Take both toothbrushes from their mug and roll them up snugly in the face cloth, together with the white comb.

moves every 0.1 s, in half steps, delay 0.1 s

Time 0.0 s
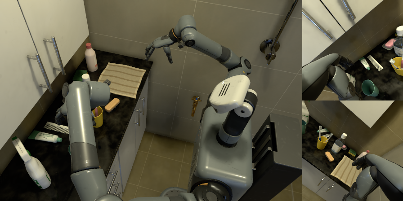C549 R525695481500600499403501524096t517487622i529606624m506607625r482607621e623697472 L447691383500600500597500477096t517513622i529394623m506393625r482393621e487661291

hold
R508508502497496502500t500506502i499494501m500494500r501494500
R522524507490492507500t500511502i499489501m500488500r501488500
R539546513483486511500t500511501i499489501m500488500r501488500
R556568516479482516500t500512500i499488500m500488500r501489500
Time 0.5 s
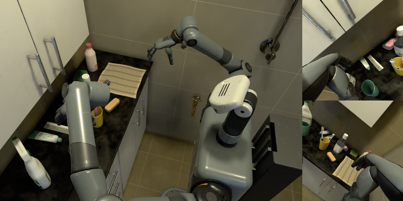C549 R528699481497600494402498519087t517495624i528597625m506599625r483598621e625701471 L447691383500600500597500477096t517513622i529394623m506393625r482393621e487661291

R564580513479480519500t500510500i499488500m500488500r501488500
R561586506481480522500t500511500i499489500m500488500r501488500
R554590496485480524500t500503500i500501500m500499500r501494500e531578415
R545590485489482527500t500516499i500494500m500497500r500496500
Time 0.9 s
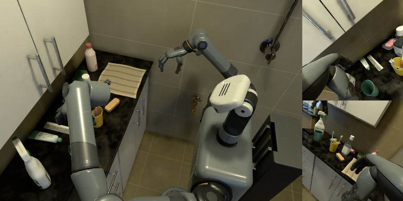C549 R541717483483596477401484505061t517507624i527584625m506585625r484584621e634722456 L447691383500600500597500477096t517513622i529394623m506393625r482393621e487661291

R535592477494482528500t500501500i500497500m500497500r500498500
R524590468498482530500t500504500i500496500r500497500
R513590458501484531500t500502500i500498500m500499500
R500590450505484530500t501522497i499489499m500495499
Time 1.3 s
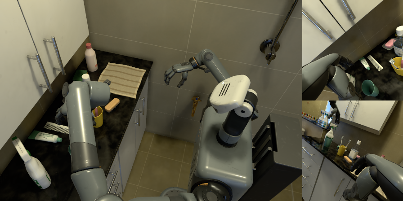C549 R547736477465589470408461494053t517512624i527582625m506582625r484581621e637737435 L447691383500600500597500477096t517513622i529394623m506393625r482393621e487661291

R490590444506484527500t500501500i500498500m500498500r500499500
R482586443506486524500t500496500e497516430
R474582443509486521500e520488454
R472582439509486518500e524482470
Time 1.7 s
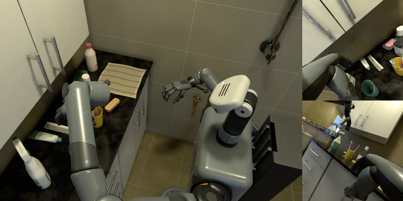C549 R543756464450581469419443482046t517517624i526578625m506580625r484580621e634745416 L447691383500600500597500477096t517513622i529394623m506393625r482393621e487661291

R468578440508488516500e517488482
R462576439507488514500e505498490
R458574439508486512500e501500504
R457576442507486510500e488508508
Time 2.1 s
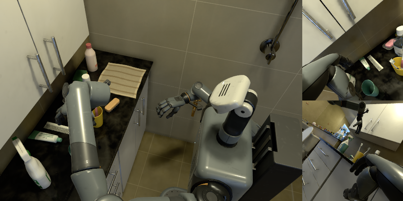C549 R535773450443576468429435471049t517514623i526579625m506580625r484580621e638743411 L447691383500600500597500477096t517513622i529394623m506393625r482393621e487661291

R461566451505486508500e479518504
R469550463504488507500
R480532477502490503500
R493512490
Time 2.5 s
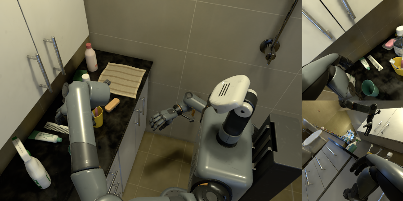C549 R528786440442573465437432463049t517514623i527579625m506580625r484580621e634746413 L447691383500600500597500477096t517513622i529394623m506393625r482393621e487661291

hold
hold
hold
hold
hold
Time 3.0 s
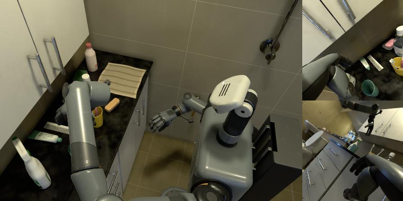C549 R527787439442574464437432462049t517514623i527579625m506580625r484580621e633747413 L447691383500600500597500477096t517513622i529394623m506393625r482393621e487661291

B500500495
B500500486
B500500475
R501500502 B500500466
L502500503 B500500459
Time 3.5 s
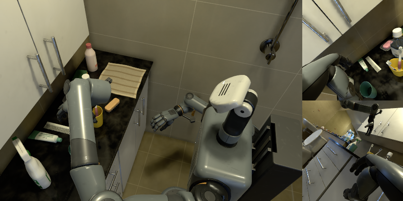C549 R531787441441574467436432464049t517514623i526579625m506580625r484580621e635747411 L448691388500600501596500473096t517513622i529394623m506393625r482393621e485661295

B500500451
B500500444
L501498502 B500500438
R501500502 B500500432
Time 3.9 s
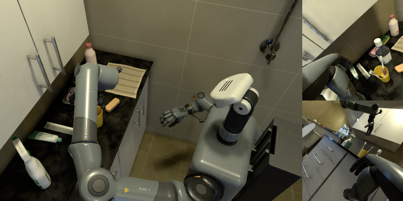C549 R544787449437574475431432474049t517514623i526579625m506580625r484580621e643747404 L455691408500600500591500459096t517513622i529394623m506393625r482393621e478661311

L501500502 B500500428
B500500425
R502500499501502502500 B500500422
B500500420
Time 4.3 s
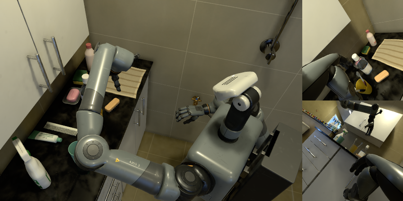C549 R567787457433574490427432489049t517514623i527579625m506580625r484580621e654747391 L471691437500600500580500441096t517513622i529394623m506393625r482393621e471661336

R502500499500500500500 B500500418
R500500500 B500500419
B500500422
B500500425
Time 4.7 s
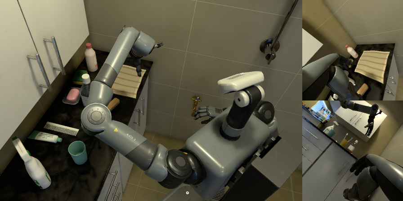C549 R593787459432573507427432508049t517514623i527579625m506580625r484580621e661747373 L495691463501600500563500423096t517513622i529394623m506393625r482393621e471661366

B500500429
B500500433
B500500440
B500500446
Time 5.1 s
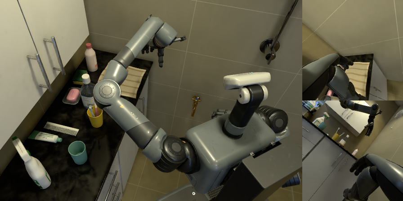C549 R617787455436573522431432524049t517514623i526579625m506580625r484580621e664747357 L522691481500600500545500410096t517513622i529394623m506393625r482393621e477661391

B500500452
B500500460
R497498499 B500500469
L497500499 B500500478
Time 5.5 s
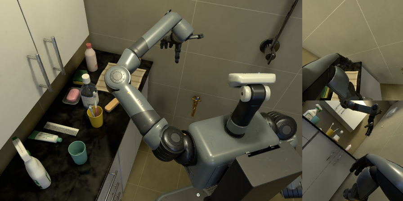C549 R632787450440573531435432534049t517514623i526579625m506580625r484580621e664747346 L542691490500600500531500405096t517513622i529394623m506393625r482393621e485661408

R498500501 B500500487
R498500501 L496500498 B501500495
B510500500
B524500501
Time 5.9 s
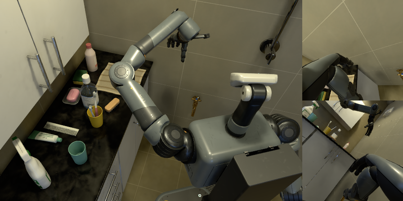C549 R636787448441573534437432537049t517514623i527579625m506580625r484580621e664747342 L549691491500600500526500403096t517513622i529394623m506393625r482393621e487661412

B539500501
B549500500
B555500500
B554500500
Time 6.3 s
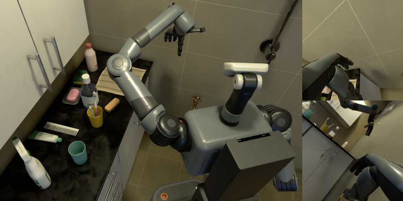C549 R632787462441573534437432537049t517514623i526579625m506580625r484580621e660747357 L544691506500600500526500403096t517513622i529394623m506393625r482393621e483661427

B548500500
B538500500
B523500500
B508500501
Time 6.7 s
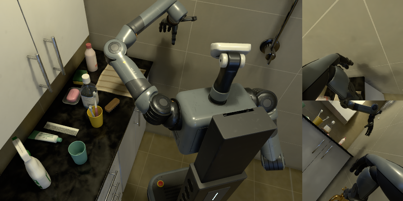C549 R627787484441574534436432537049t517514623i526579625m506580625r484580621e654747378 L539691528501600500526499403096t517513622i529394623m506393625r482393621e477661447

B500500507
B498500518
B499500531
R496502505500498500500 L494504506 B500500543
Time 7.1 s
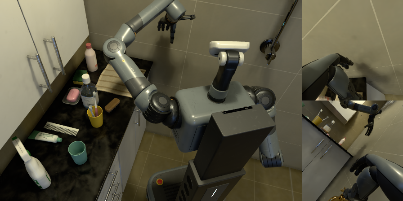C549 R625787486440573533436432535049t517514623i526579625m506580625r484580621e654747381 L536690527500600500528500404096t517513622i529394623m506393625r482393621e476661447

L493502504 B501500551
B501500559
L499498496 B500500565
R499498498 B500500571
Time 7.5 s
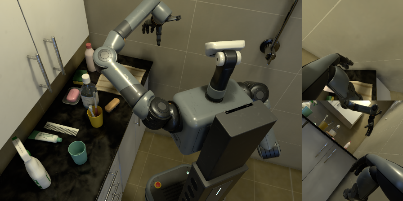C549 R609787492436573523431432525049t517514623i527579625m506580625r484580621e654747393 L515691520500600500542500409096t517513622i529394623m506393625r482393621e468661431

L499500498 B500500575
L497500499 B500500577
B500500577
B500500576
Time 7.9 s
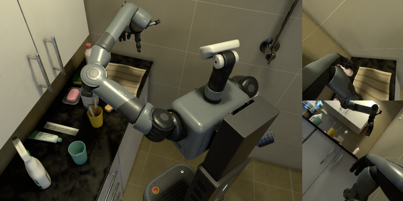C549 R585787496432573508427432509049t517514623i526579625m506580625r484580621e652747410 L487691502501600500562500421096t517513622i529394623m506393625r482393621e461661405

B500500573
B500500569
B500500562
B500500554
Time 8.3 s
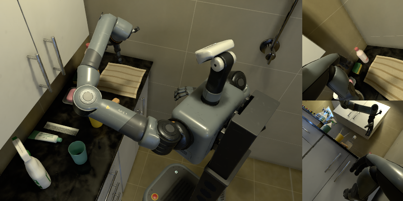C549 R561787495432573493427432492049t517514623i526579625m506580625r484580621e645747426 L464691478501600500578500437096t517513622i529394623m506393625r482393621e461661378

B500500544
R503500501 L502500503 B500500535
L502500503 B500500524
B500500514
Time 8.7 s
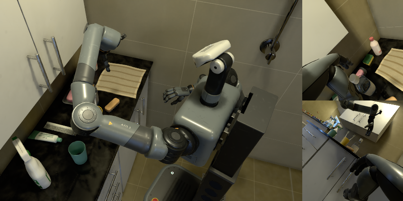C549 R546787491434573483429432481049t517514623i527579625m506580625r484580621e639747435 L452691461501600500586500449096t517513622i529394623m506393625r482393621e463661361

R503500501
L501500502
hold
hold
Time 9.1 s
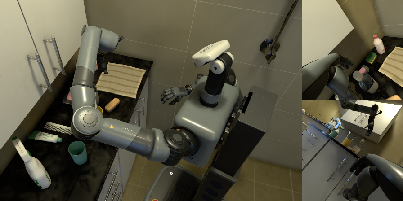C549 R544787490435573481430432480049t517514623i526579625m506580625r484580621e638747436 L451691458500600500587500451096t517513622i529394623m506393625r482393621e464661358

hold
hold
hold
Lm500512501r501507501
Lm500543489r503532498
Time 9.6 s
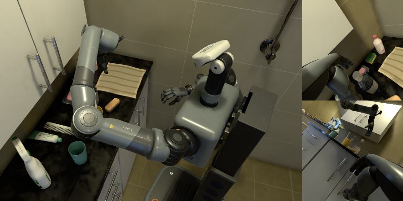C549 R544787490435573481430432480049t517514623i526579625m506580625r484580621e638747436 L451691458500600500587500451096t517513622i529394623m506393625r482393621e464661359

Li500501500m500559465r505561475
Lm500547455r504558450
Lm500523464r502535452
hold
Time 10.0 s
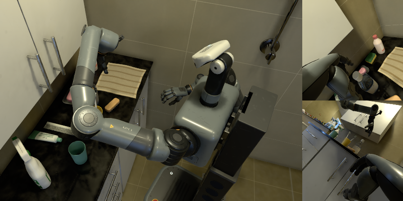C549 R544787490435573481430432480049t517514623i527579625m506580625r484580621e638747436 L451691458500600500587500451072t517513622i529395624m506453588r487458587e464661359

Lm500502493
Lm500500495r500500495
L507506500506500494500t500495501i499510501r500499496
L519522500515500483500t500490502i499515501
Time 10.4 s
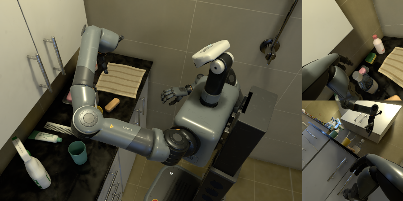C549 R544787490435573481430432480049t517514623i527579625m506580625r484580621e638747436 L451691458501600501587500451071t517513622i529395624m506456576r487461569e464661359

L527542494526498471500t500489502i499516498
L536562481540492462500t500488500i499513491
L542568470547488455500t500489495i499512486
L551564464548488452500t500490491i500504493
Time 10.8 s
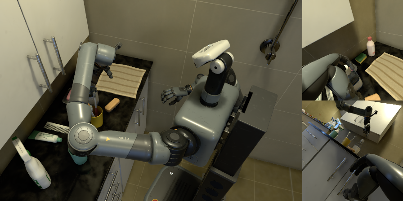C549 R544787490435573481430432480049t517514623i527579625m506580625r484580621e638747436 L459701457523594525588491453047t517499624i527416619m506456575r487460567e462670349

L556550466545488452500t500489486i500503494
L558536472544488450500t500488497i499506499m500500499r500500499
L556522476541488449500t500502501i500501498m500501500r500500499
L551508476539488446500t500500497i500500499r500501500
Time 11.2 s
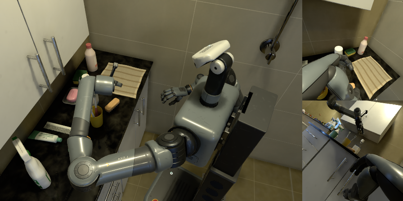C549 R544787490435573481430432480049t517514623i527579625m506580625r484580621e638747436 L472710451548566557586475456029t517485614i527423612m506456574r487460567e464684327

L545494478538488444500t501490495i500508497m500500499r500500499
L537484480536488445500t500501497i500499499m500500501r500500501
L531476482536488445500t500499500i500502499m500499500r500499500
L521468481534488447500t500505498i501494501m500500501r500500501
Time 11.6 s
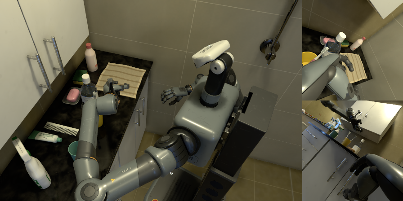C549 R544787490435573481430432480049t517514623i526579625m506580625r484580621e638747436 L482707447560524576576455454026t517483612i526425610m506456575r487460566e472691313

L509462480533486445500
L497460481534486442500
L485458481532484443500i500499500
L472458480529484443500
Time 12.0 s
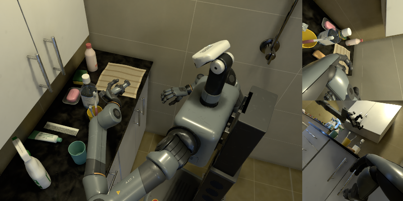C549 R544787490434573481430432480049t517514623i527579625m506580625r484580621e638747436 L483697443552478583559439447031t518486610i527421611m506456575r487460567e479701304

L462460479529484443500
L454464477529482443500
L444468477528482441500
L437474477527482442500
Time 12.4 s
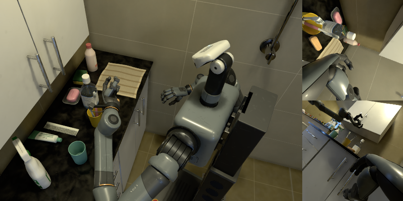C549 R544787490435573481430432480049t517514623i526579625m506580625r484580621e638747436 L471686437518440578534430438031t518486609i527421611m506456575r487460567e489719302

L429482475524480441500
L423490474522480443500
L419500474521480441500
L417508475519480442500
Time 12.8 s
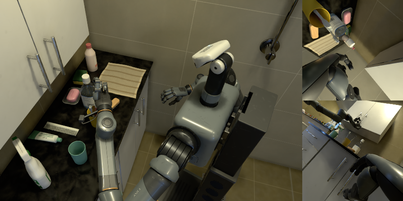C549 R544787490435573481430432480049t517514623i526579625m506580625r484580621e638747436 L455683432482428567515431429031t518486609i527421611m506456575r487460567e492724302

L415516476518478443500
L416524478516480444500
L422532479513480444500e493500507
L425538480513480444500e490496507
